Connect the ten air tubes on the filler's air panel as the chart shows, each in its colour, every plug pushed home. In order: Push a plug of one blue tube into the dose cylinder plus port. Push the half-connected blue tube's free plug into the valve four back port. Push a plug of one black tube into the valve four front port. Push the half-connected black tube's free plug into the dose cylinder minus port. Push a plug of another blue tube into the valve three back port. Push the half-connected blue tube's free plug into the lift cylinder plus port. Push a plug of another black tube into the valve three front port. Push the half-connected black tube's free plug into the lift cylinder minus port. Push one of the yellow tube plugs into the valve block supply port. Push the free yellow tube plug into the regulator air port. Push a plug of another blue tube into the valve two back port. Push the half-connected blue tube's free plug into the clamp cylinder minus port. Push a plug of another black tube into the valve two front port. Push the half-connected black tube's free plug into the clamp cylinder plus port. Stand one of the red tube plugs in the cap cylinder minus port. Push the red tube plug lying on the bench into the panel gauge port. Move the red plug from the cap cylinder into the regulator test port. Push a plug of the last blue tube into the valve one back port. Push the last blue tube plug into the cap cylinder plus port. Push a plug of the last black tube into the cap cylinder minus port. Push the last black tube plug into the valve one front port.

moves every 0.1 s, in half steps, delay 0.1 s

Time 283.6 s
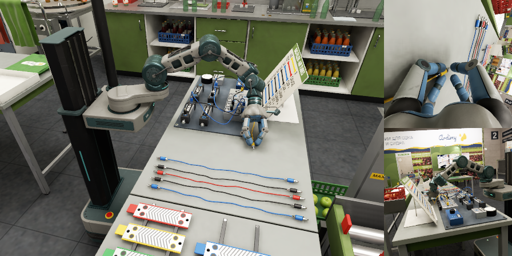C536 R564678466492564423425446462020t500480657i519500658m500519657r480500657e519601533

R500510500t500509495i484500490m500485491r515500492
R500490500t500508496i487500493
R499470498i492500495m500493496
R499468498t500506497i497500498m500497498r511500495
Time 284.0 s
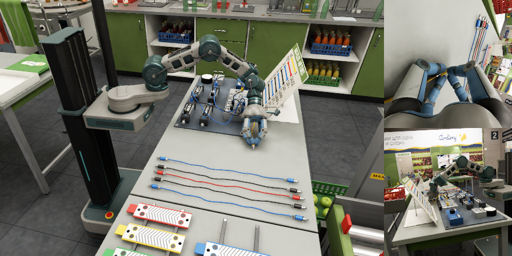C536 R565677466492564424425445462010t500481655i510500652m500510652r481500655e518600532

R498486501t500502499i502500501m500502501r506500498
Rt500501500i504500502m500504502r504500499
hold
hold
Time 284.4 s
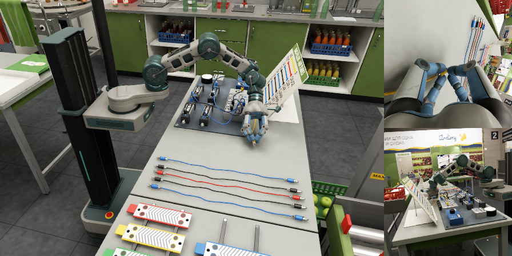C536 R564674466492564424425445462014t500480656i513500653m500513653r481500656e518599533

R498474501502500499500t500504499i499500500m500500501
R498448501504496498500
R494434501511476500500i498500499m500498499r507500497
R489434505515452500500t500504498
